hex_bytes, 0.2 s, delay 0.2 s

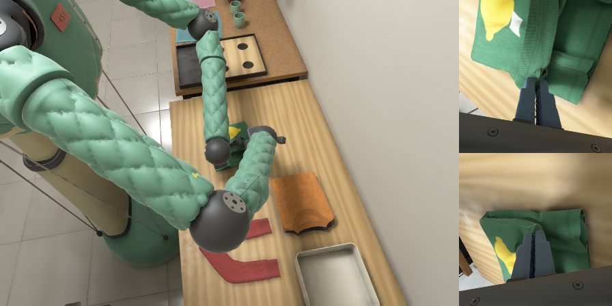R 25 1016 719, -18 85 50, 23 53 -82, 2. L -116 1018 677, -11 85 52, 23 53 -82, 4. Base. Camera 1073, -5 83 56, 100 6 0

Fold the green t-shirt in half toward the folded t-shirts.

80A8458388107F6804F897F784582F80F8017FFF6D800800800
